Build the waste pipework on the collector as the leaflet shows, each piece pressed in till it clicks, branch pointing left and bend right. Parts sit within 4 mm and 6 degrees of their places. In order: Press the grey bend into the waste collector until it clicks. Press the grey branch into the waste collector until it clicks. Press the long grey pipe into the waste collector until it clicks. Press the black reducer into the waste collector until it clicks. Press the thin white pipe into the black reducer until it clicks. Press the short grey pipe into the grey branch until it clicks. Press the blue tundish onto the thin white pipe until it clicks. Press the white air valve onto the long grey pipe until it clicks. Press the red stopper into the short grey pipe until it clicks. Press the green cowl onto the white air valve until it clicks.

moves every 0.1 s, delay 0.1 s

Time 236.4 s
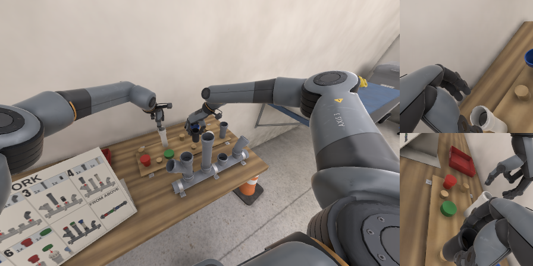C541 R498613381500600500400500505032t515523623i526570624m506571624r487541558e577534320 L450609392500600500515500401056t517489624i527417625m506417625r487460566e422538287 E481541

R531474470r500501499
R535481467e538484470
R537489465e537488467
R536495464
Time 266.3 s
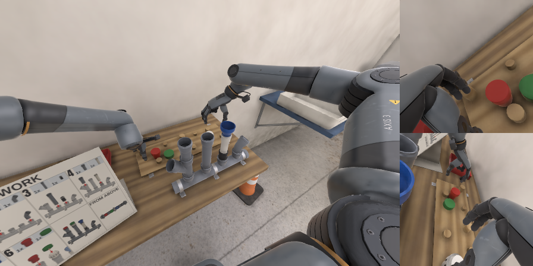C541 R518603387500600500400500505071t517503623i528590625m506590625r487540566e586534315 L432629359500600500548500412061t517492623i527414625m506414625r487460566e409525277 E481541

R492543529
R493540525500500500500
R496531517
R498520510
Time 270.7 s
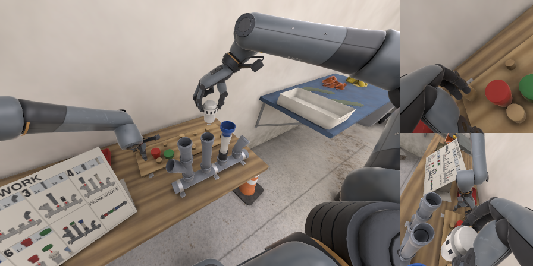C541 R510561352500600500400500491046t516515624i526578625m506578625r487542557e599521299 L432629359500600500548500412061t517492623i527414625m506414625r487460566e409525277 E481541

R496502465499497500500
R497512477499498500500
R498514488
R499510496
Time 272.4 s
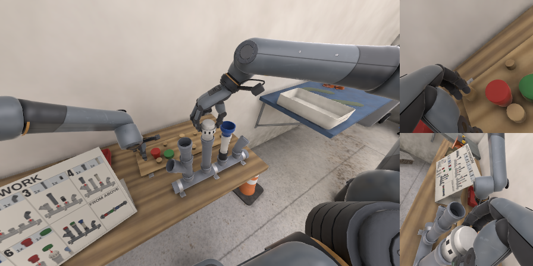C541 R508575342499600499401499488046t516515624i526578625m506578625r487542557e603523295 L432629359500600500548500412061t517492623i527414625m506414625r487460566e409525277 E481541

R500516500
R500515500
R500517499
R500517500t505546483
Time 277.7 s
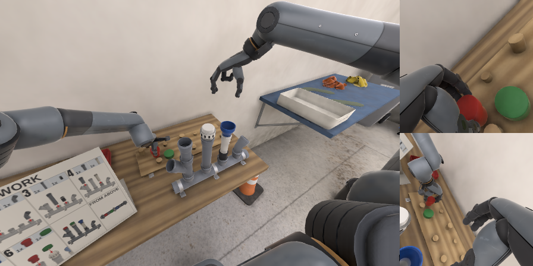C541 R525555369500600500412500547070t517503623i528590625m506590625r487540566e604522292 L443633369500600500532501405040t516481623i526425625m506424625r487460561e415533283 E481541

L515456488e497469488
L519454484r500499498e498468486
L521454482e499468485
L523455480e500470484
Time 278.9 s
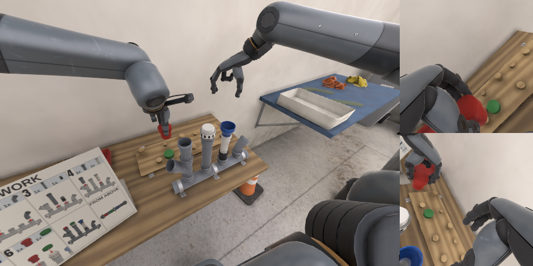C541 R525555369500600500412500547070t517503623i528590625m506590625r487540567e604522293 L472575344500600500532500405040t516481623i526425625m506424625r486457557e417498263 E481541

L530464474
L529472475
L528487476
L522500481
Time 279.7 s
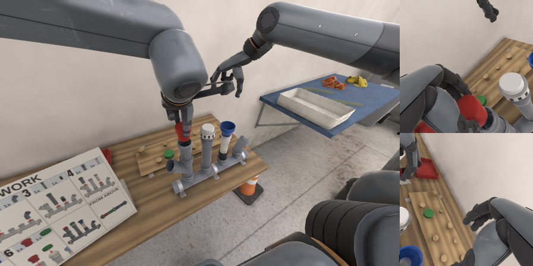C541 R525555369500600500412500547070t517503623i528590625m506590625r487540567e604522292 L489566329500600500532500405040t516481623i526425625m506424625r486457556e424491259 E481541

hold
hold
L500501500
L500503501t508455482
L499506501
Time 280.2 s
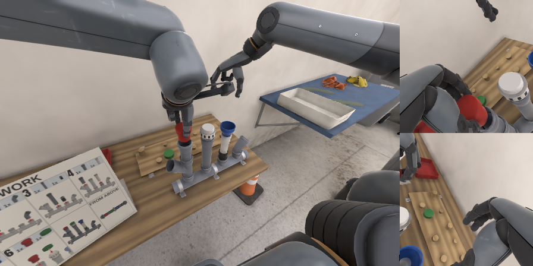C541 R525554369500600500412500547070t517503623i528590625m506590625r487540567e604522293 L489567329500600500532500405040t516481623i526425625m506424625r486457556e425492260 E481541

L499507501e503499501
L500509500
L501510500
L500514500
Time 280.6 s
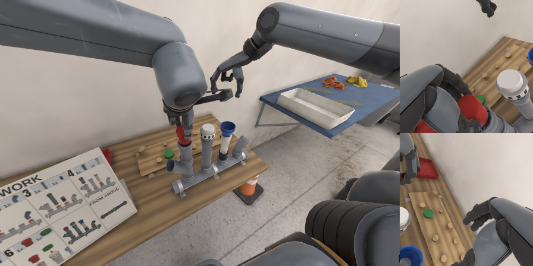C541 R525555369500600500412500547070t517503623i528590625m506590625r487540567e604522293 L489571330500600500532500405040t518481624i526425625m506425625r486457556e426492261 E481541

L500516500
L500517500
L500518500
L501518500
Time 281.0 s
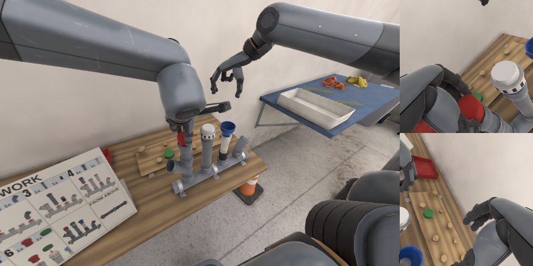C541 R525555369500600500412500547070t517503623i528590625m506590625r487540567e604522293 L489578330500600500532500405040t518481624i526425625m506425625r486457557e427494263 E481541

L501516500
L500519500t504455481
L500520500499501501500
L500516501
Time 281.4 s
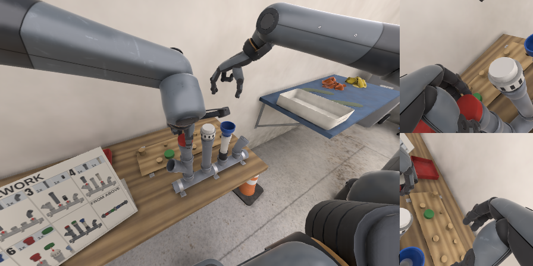C541 R525554369500600500412500547070t517503623i528590625m506590625r487540567e604522294 L489579331500600502532502405040t517481623i526425625m506425624r486457556e427494265 E481541

L500510501
L500504501
L500498500e501498497
L500497500e501497497
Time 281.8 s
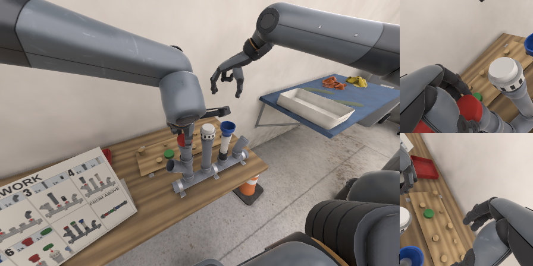C541 R525555369500600500412500547070t517503623i528590625m506590625r487540567e604522293 L489578330500600500532500405040t516482623i526425625m506425624r486457556e427493263 E481541

hold
hold
hold
L501498500500500500500t504465489i499518496m500518494
L501499500t501487498i500506499m500506499
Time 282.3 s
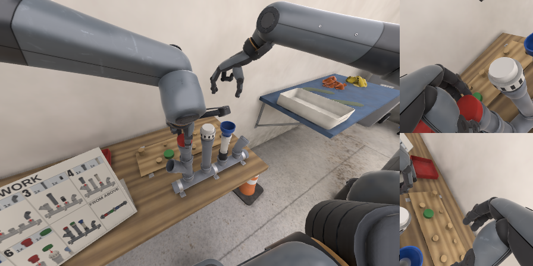C541 R525555369500600500412500547070t517503623i528590625m506590625r487540567e604522293 L489578330500600500532500405040t516482623i526425625m506425624r486457556e427493263 E481541

L500500500t500501500i500499500m500499500
Lt500501500i500499500m500499500
L501497500t500501500i500498500m500498500
L501493500t500501500
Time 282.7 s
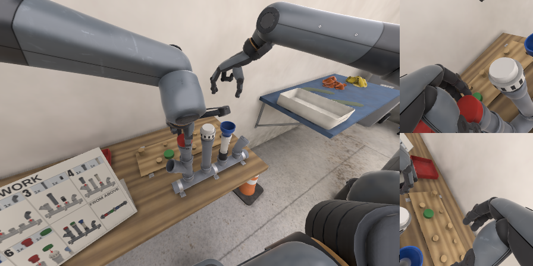C541 R525555369500600500412500547070t517503623i528590625m506590625r487540567e604522293 L489578330499600500532500405045t516485623i526423625m506422625r486457556e427493263 E481541

L500482500t500505500i500495500m500495500r500500501
L497472502500501500500t500510500i501490500m500490500r500501505
L493467509500503500500t501512500i501486500m500486500r500503506
L487467517500504500500i501491500m500491500r500502507
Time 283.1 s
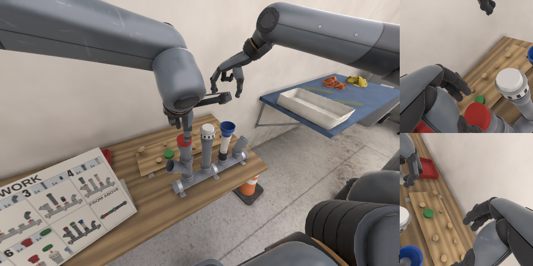C541 R525555369500600500412500547070t517503623i528590625m506590625r487540567e603522293 L488567332500600500530501405063t516493623i527414625m506413625r487459561e424492260 E481541

L480479527500504500500t500504500i500497500m500497500r500501505
L475495535500505500500t500501500r500500504e489511506
L473512538500505500500
L474524537500505500500
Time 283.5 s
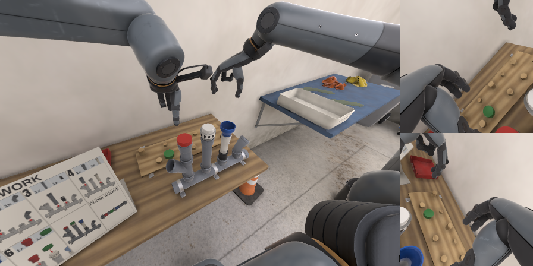C541 R525554369500600500412500547070t517503623i528590625m506590625r487540567e604522293 L478563346500600500523500403070t517497623i527410625m506410625r487460566e418497262 E481541

L476533534500505500500
L479538530500504500500
L481542527501504500500
L483545524501505500500e497523516
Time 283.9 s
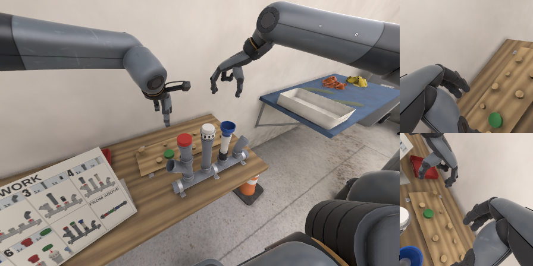C541 R525554369500600500412500547070t517503623i528590625m506590625r487540567e604522293 L468579360500600500516500401070t517497623i527410625m506410625r487460566e415508271 E481541

L485547521500505500500
L487549518500505500500
L489551515501505500500
L491552513501505500500
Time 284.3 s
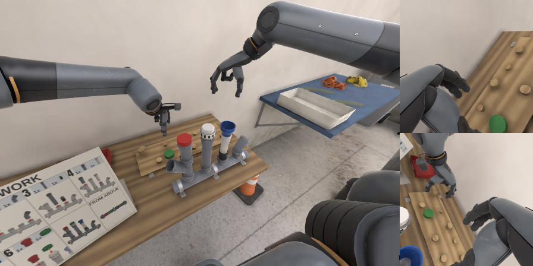C541 R525554369500600500412500547070t517503623i528590625m506590625r487540567e604522293 L462601368499600499508499400070t517497623i527410625m506410625r487460566e414520278 E481541

L493552511501505500500
L495552508501504499500
L497551505500504499500e504529511
L497547503500504500500e505528510
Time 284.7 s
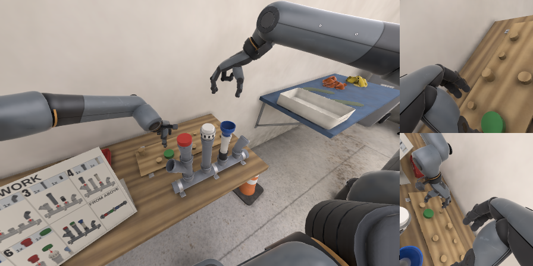C541 R525554369500600500412500547070t517503623i528590625m506590625r487540567e604522293 L460624372500600499501499400070t517497623i527410625m506410625r487460566e415534284 E481541

L498535502501503500500e504522507
L499523501501502500500e503514504
L500510500e502506502
Le501501501
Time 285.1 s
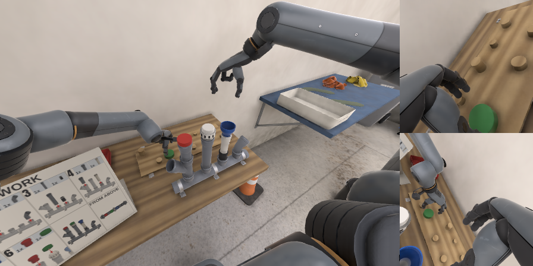C541 R525555369500600500412500547070t517503623i528590625m506590625r487540567e604522293 L459635373500600500498500400070t517497623i527410625m506410625r487460566e416541285 E481541

hold
hold
L501501500
L500503499
L500506498
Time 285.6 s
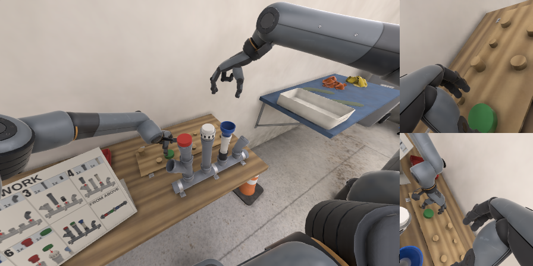C541 R525555369500600500412500547070t517503623i528590625m506590625r487540567e604522293 L459635373500600500498500400070t517497623i527410625m506410625r487460566e416541286 E481541

L500509498
L500512498
L500515498
L499517499
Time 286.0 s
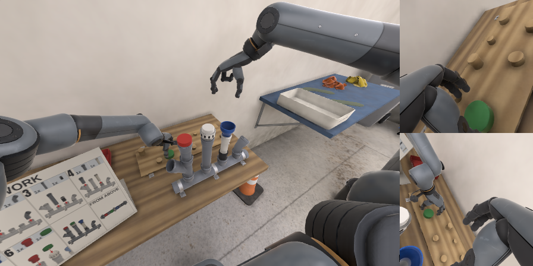C541 R525555369500600500412500547070t517503623i528590625m506590625r487540567e604522293 L459640372500600500498500400070t517497623i527410625m506410625r487460566e417544286 E481541

L499516500
L500512500
L500507500t500496501i500502500m500503500
L500504500t500490501i499508500m500508500
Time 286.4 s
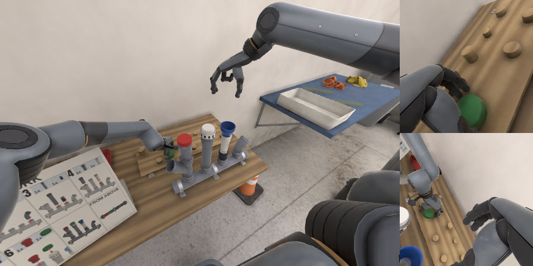C541 R525555369500600500412500547070t517503623i528590625m506590625r487540567e604522293 L459646372500600500498500400070t517497623i527410625m506410625r487460566e419547287 E481541

Lt500487500i499511500m500512500
L500501500t500491500i499511500m500512500
Lt500492500i499511500m500513500
Lt500495500i500503500m500504499
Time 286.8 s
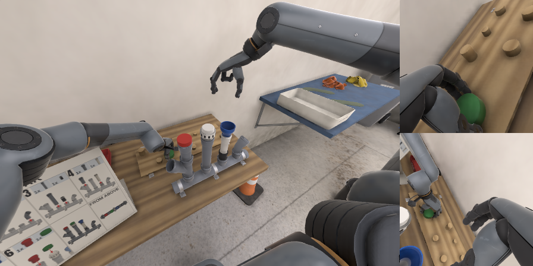C541 R525555369500600500412500547070t517503623i528590625m506590625r487540567e604522293 L459647372500600500498500400050t517487624i526421625m506421625r487460566e419548287 E481541

L500500499t502475495i499509498m500510496r500500498
Lt504458487i499516496m500517493r500500497
L500499500t505454484i498521495m500521492
L500495500t505454483i498525494m500525492r500500497
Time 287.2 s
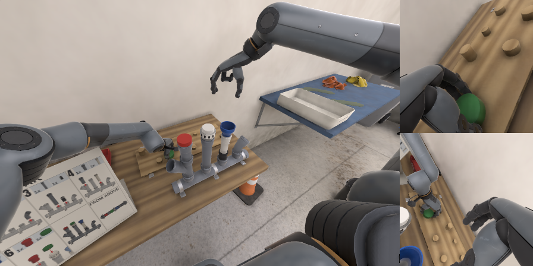C541 R525555369500600500412500547070t517503623i528590625m506590625r487540567e604522293 L459647372500600500498500400046t517484624i526422625m506421625r487460564e419547287 E481541

L500488500m500526492r500500497
L500476500
L500464500r500500497
L502455498
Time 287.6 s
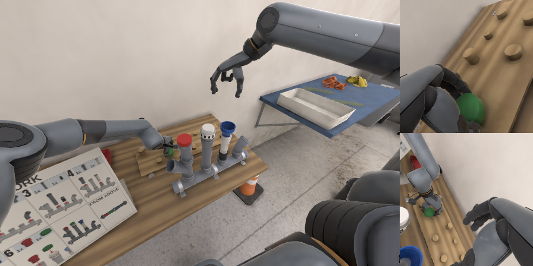C541 R525555369500600500412500547070t517503623i528590625m506590625r487540567e604522292 L459639372500600500498500400046t516484624i526422625m506421625r487460561e416541286 E481541

L503449498
L504447497m500526491r500499498e494469489
L506447496
L508447495
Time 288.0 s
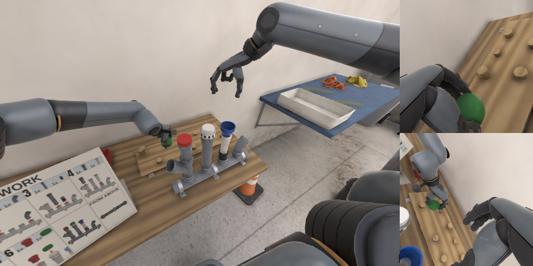C541 R525555369500600500412500547070t517503623i528590625m506590625r487540567e604522293 L461617371500600501498500400046t516484624i526422625m506421625r487459558e413528281 E481541

L510448494r500499499
L513449492
L516449490
L519452488
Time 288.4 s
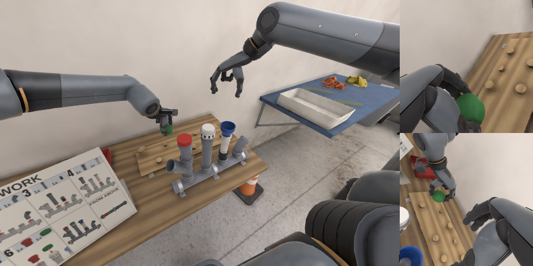C541 R525555369500600500412500547070t517503623i528590625m506590625r487540567e604522293 L466594368500600500498500400046t516484624i526422625m506421625r487458557e413517276 E481541

L522453486e507477490
L527457483e510477490
L531460481e512479491
L535467478e515480493
